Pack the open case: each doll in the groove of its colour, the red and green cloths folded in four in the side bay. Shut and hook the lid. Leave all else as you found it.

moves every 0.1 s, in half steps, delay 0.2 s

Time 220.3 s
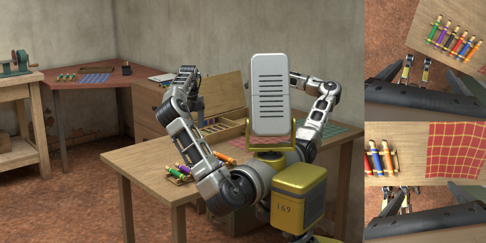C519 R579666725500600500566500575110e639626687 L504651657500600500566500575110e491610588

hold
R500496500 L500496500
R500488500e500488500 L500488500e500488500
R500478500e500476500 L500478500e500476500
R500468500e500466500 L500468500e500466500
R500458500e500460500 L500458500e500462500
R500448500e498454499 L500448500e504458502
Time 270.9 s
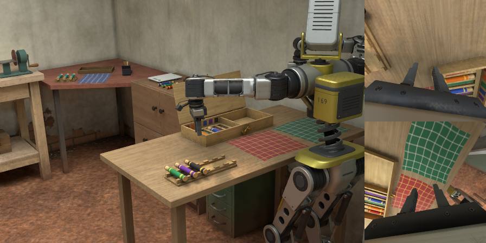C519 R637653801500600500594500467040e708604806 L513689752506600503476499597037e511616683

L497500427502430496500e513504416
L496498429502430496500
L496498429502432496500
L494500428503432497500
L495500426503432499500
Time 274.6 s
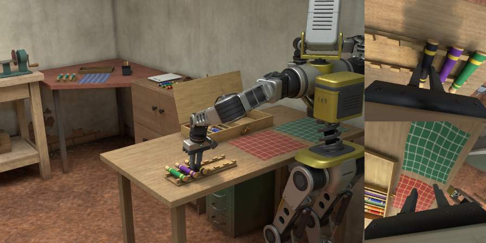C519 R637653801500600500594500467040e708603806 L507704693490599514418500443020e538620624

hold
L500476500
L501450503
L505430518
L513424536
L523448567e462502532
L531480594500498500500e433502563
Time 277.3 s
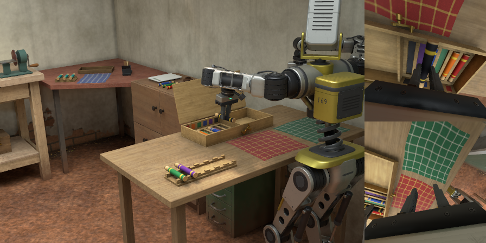C519 R637653801500600500594500467040e708604806 L547687805490599513420499440020e530617731

L507514529
L500508509
L497504501
hold
hold
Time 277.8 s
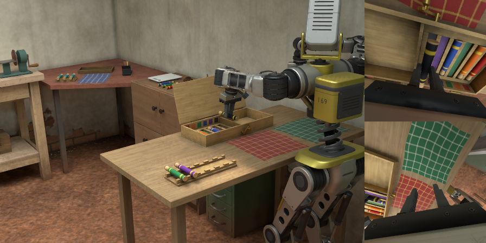C519 R637653801500600500594500467040e708604806 L552690818489598514420500440020e542621741

hold
hold
L498522495
L495544491
L496558494
L498556499
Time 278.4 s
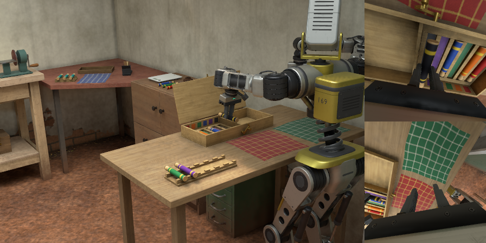C519 R637653801500600500594500467040e708604806 L552694817489599513420500440020e542622741

L503544499
L500528500500498500510
L498514499500498500506
hold
L500500500
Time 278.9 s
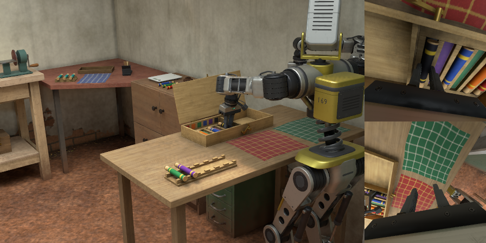C519 R637653801500600500594500467040e708604806 L551705817489599513420500440020e544629742

hold
hold
hold
hold
L501476498
L501450494
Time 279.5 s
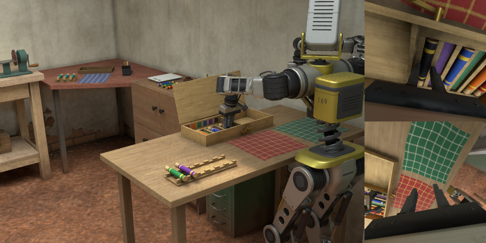C519 R637653801500600500594500467040e708604806 L551706817489599513420500440026e544630742

L495428481
L489424460500500500503
L476450430
L464482408
L458498396500502500500e428478414
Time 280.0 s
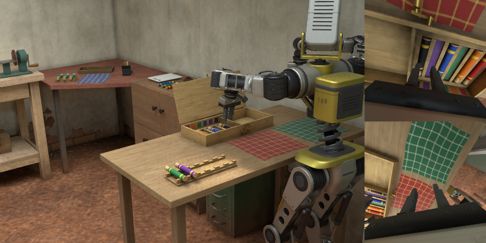C519 R637653801500600500594500467040e708604806 L550692812489598514420500440029e536621737

L459500395500502500504
L459500395
L457500394
L456502396
L456502396498502499503
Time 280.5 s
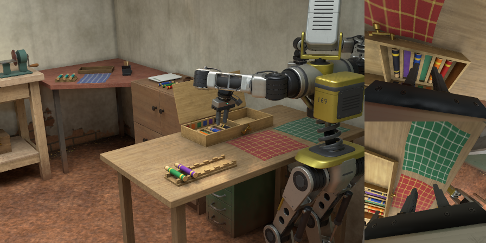C519 R637653801500600500594500467040e708604806 L540689785489598515420500440033e518616713

L457500394
L459500395
L458500396498500499500
L458500396
L458500396
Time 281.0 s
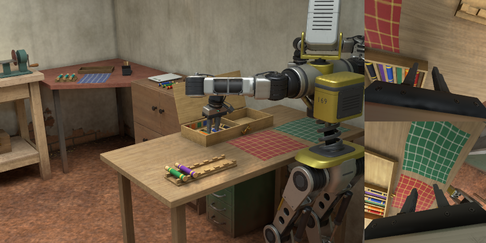C519 R637653801500600500594500467040e708604806 L528689757489598515419500441036e511615683

L458500396
L458500396
L458500396498502499500
L460498397
L460498397e567514407
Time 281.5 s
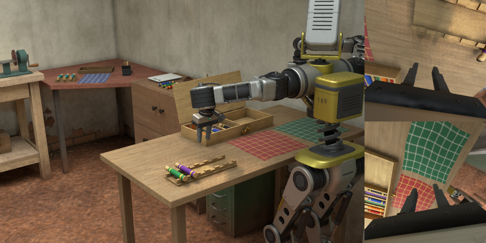C519 R637653801500600500594500467040e708604806 L516689728490598514419500441036e517618650

L457498398e569516417
L457500398500500500500e571512426
L459500399e568508440
L460500406
L471510431
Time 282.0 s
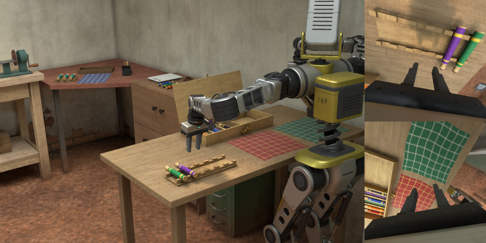C519 R637653801500600500594500467040e708603806 L505688700490598515419500442036e536621626

L484518458
L493516482
L496506494
hold
hold
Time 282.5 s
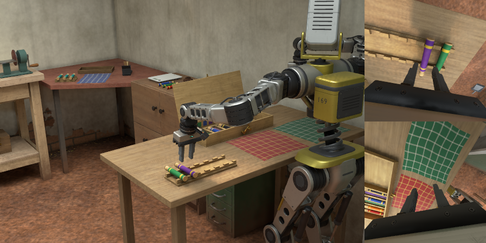C519 R637653801500600500594500467040e708604806 L498691684490598514418500442036e545621619

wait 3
L500500500500502500500
L500504500
L499516502
L498530505500498500500
L497540507e488506508
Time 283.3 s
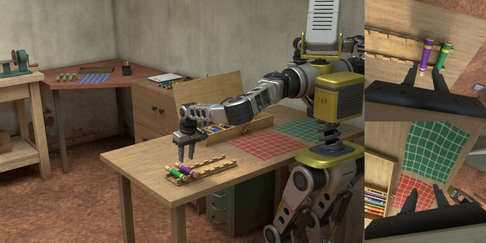C519 R637653801500600500594500467040e708603806 L498691684490598514418500443036e545621619

L497544507
L498540505500498500500
L500532504
L501518503
hold
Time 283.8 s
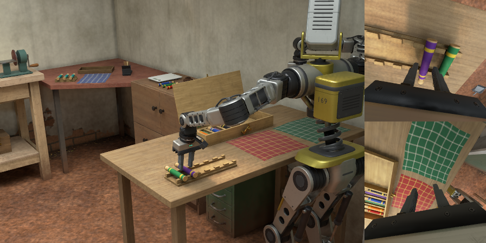C519 R637653801500600500594500467040e708603806 L497701685490599514419500442036e540621622

hold
L500500500500500500483
hold
hold
hold
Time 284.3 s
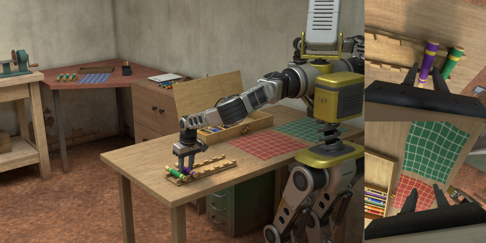C519 R637653801500600500594500467040e708603806 L498704686490599514419500441024e539621622

L499500502500500500490
L499500502500500500490
L498502499500500500490
hold
hold
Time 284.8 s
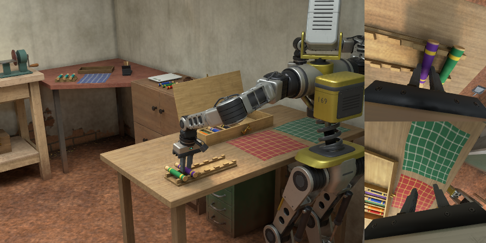C519 R637653801500600500594500467040e708603806 L497704686490599514419500441020e539621623

hold
L500476500
L501450503
L508430517e513506490
L514424537
L523448567
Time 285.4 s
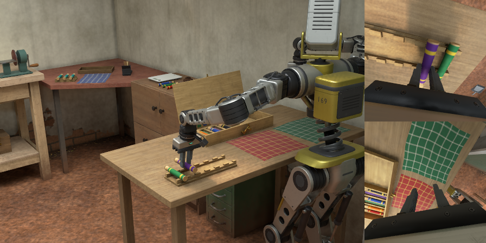C519 R637653801500600500594500467040e708603806 L498697686490599514419500441020e541621621

L533480593500500500500
L537498606
L539500606
L539500605
L539500605
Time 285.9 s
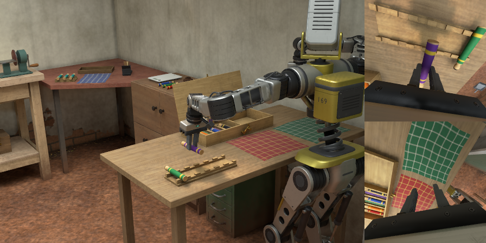C519 R637653801500600500594500467040e708603806 L505688708490599514419500441020e531620630

L538500604
L538500604
Re500500500 L539500606e461484614
L539500606e471482616
L538498604502498501500e484486617
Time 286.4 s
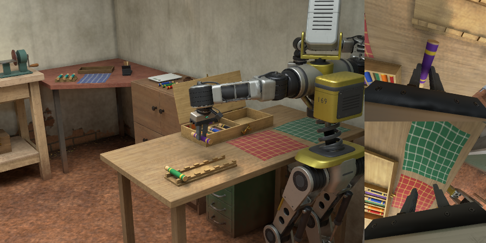C519 R637653801500600500594500467040e708603806 L516688737490599514419500441020e515617656

L538500604
L538498604
L539500605
L539500605500500500500
L538500604
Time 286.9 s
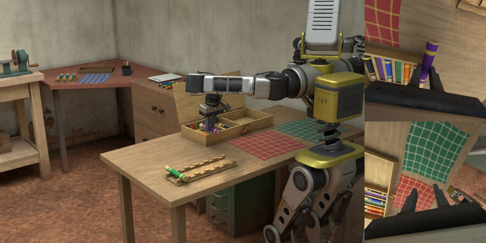C519 R637653801500600500594500467040e708603806 L526688763490598514420500440020e511614689

L538500604
L538498604
L538498604e554506596
L537500601e561506590
L529508585
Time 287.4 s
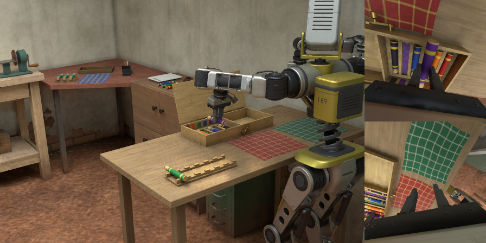C519 R637653801500600500594500467040e708603806 L536688792490599513420500440020e520616718

L519514561
L510514533
L502510510502500501500
hold
L496502498
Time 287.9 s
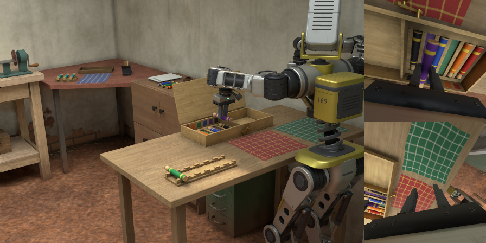C519 R637653801500600500594500467040e708604806 L544690811490599514420500440020e534619735

hold
hold
hold
L501522498
L501544498
L500556500
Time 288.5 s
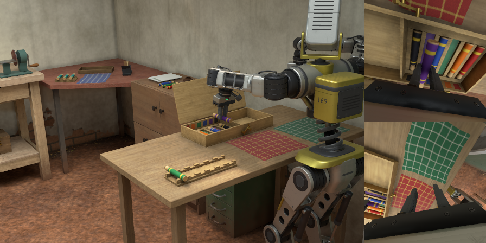C519 R637653801500600500594500467040e708604806 L543691811490598514420500440020e534619735

L500554500
L500544500
L500528500500498500510
L500514500500498500506
L500504500500500500500
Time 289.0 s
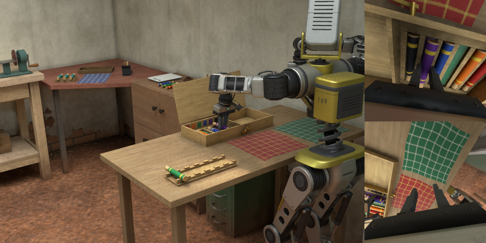C519 R637653801500600500594500467040e708604806 L543704811490598514420500440020e536627736

hold
hold
hold
L501476498
L501450494
L498428480
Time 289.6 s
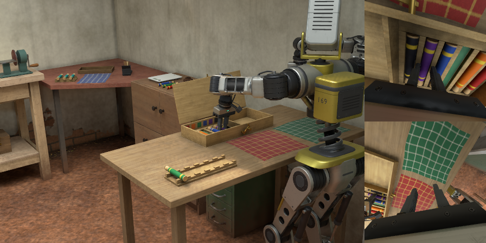C519 R637653801500600500594500467040e708604806 L543706811490599514420500440026e537628736

L489424460498500499503
L475448432
L461482409497500497500
L453498397495500496500
L454500395495502496504
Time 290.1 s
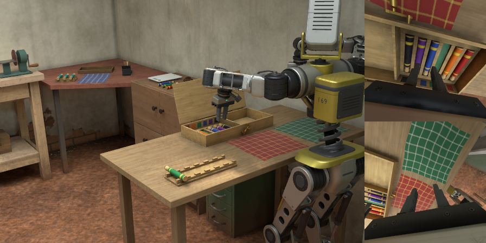C519 R637653801500600500594500467040e708604806 L541690802490599514420500440029e527618727

L456500396e457486403
L456500396496500498500
L454500395495500498500
L454500395495500498503
L455500398495500498500
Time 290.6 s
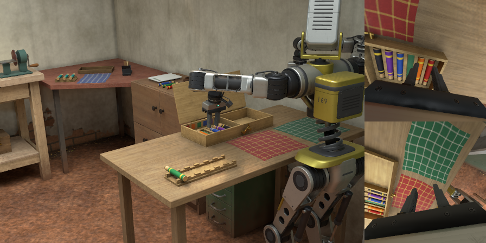C519 R637653801500600500594500467040e708603806 L530689777492599512420500440033e514614701

L455500398495500498500
L455500398495502496500
L455500398
L455500398496500498500
L455498398496500498500
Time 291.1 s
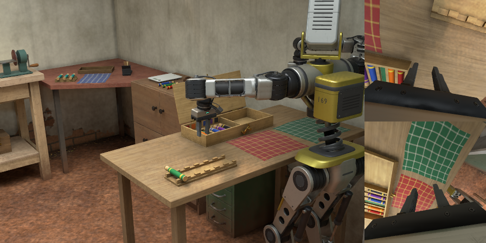C519 R637653801500600500594500467040e708603806 L516689746495600507419500441036e511615672

L455498398496500498500
L455498398495500498500
L455500398495500498500
L455500398497500497500e546512430
L456498396496500498500e547516438
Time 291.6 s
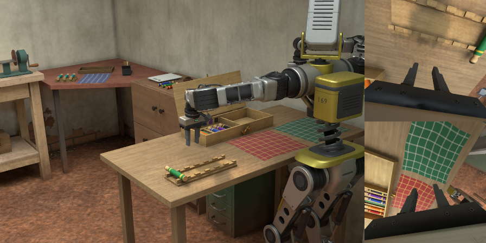C519 R637653801500600500594500467040e708603806 L505688720496600505419500441036e520618646

L455498398496500498500
L456500400496500498500
L458502405495500498500
L468508427
L480516452
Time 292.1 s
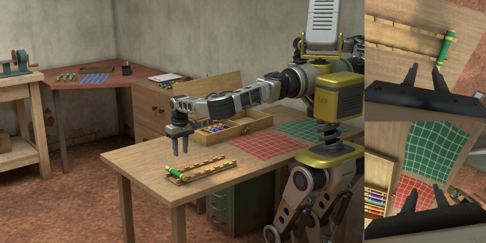C519 R637653801500600500594500467040e708603806 L492688689499600502419500441036e532620629

L488514477e507506494
L496508494
hold
hold
hold
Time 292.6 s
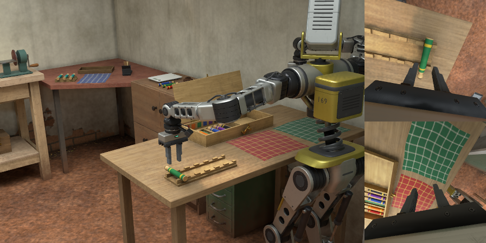C519 R637653801500600500594500467040e708603806 L487691678500600500419500441036e535621626

hold
hold
L502516501
L502532501
L502542501
L502544501500502500500
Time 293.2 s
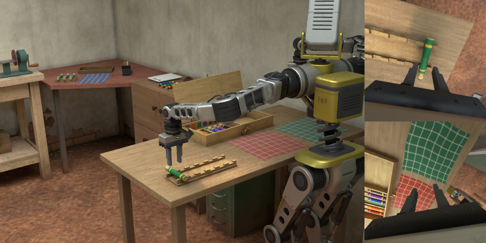C519 R637653801500600500594500467040e708603806 L487693678500600500419500441036e535621626

L502540501
L502532501
L502518501
hold
hold
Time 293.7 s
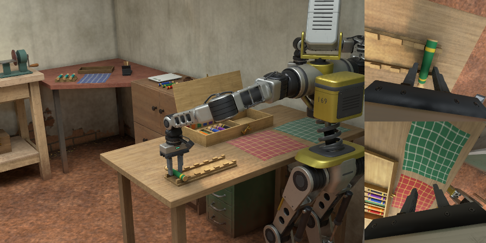C519 R637653801500600500594500467040e708603806 L487703678500600500419500442036e532620629

L500500500500500500483
hold
hold
hold
L500500500500500500490
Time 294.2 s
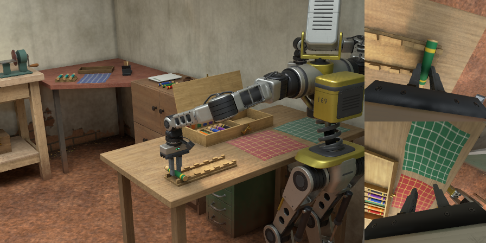C519 R637653801500600500594500467040e708603806 L487704678500600500419500442021e532620629

L500500500500500500490
L500502500500500500490
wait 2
L500476500e507510494
L501450503
L505428518
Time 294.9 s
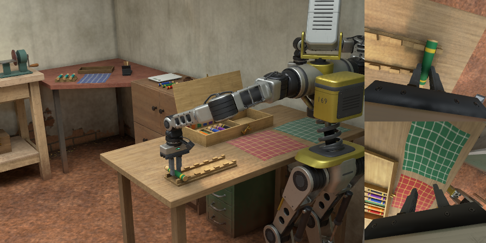C519 R637653801500600500594500467040e708603806 L487704678500600500419500442020e532620629

L513424536
L521448566
L531480594
L535498605
L536502607501498498500
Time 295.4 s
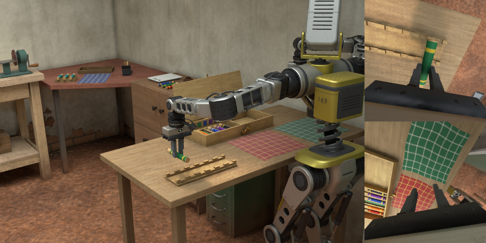C519 R637653801500600500594500467040e708603806 L490688686499600500419500442020e532620629

L537500606
L537500606
L535500605
L534500607
Re500502500 L536500607e468484597
